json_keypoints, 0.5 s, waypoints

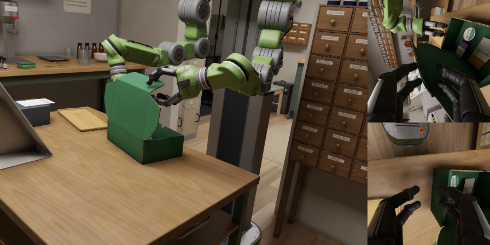R 525 -112 929, 4 37 -93, 10 92 37, 35, tips 18 -26 146, 18 26 147, -18 29 148, -18 -25 146. L 606 109 1079, 19 -92 -34, -5 34 -94, 35, tips 19 21 147, 18 -29 147, -18 -21 146, -18 22 147. Base. Camera 1289 774 1277, -75 -60 -30, -64 76 9
{"right": {"points": [520.6, -156.9, 1040.8, 522.6, -137.8, 919.1, 528.4, -86.9, 939.8], "thumb": [18.3, -25.5, 146.4], "index": [18.4, 25.7, 146.7], "middle": [-18.4, 28.7, 147.7], "ring": [-18.4, -25.4, 146.5]}, "left": {"points": [582.7, 219.4, 1120.8, 604.4, 118.5, 1053.8, 607.0, 99.8, 1105.0], "thumb": [18.6, 21.2, 146.7], "index": [18.4, -29.4, 147.2], "middle": [-18.4, -21.4, 146.5], "ring": [-18.4, 21.5, 146.5]}, "base": [0.0, 0.0, 0.000]}

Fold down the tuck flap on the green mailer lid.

{"right": {"points": [521.3, -157.0, 1042.4, 523.1, -138.0, 920.8, 528.9, -87.2, 941.2], "thumb": [18.3, -25.7, 146.2], "index": [18.4, 25.4, 146.7], "middle": [-18.4, 26.2, 146.4], "ring": [-18.4, -25.7, 146.5]}, "left": {"points": [594.7, 252.1, 1132.3, 595.2, 140.9, 1081.4, 617.3, 132.5, 1121.2], "thumb": [18.6, 20.7, 146.9], "index": [18.4, -21.7, 146.1], "ring": [-18.4, 21.6, 146.7]}}
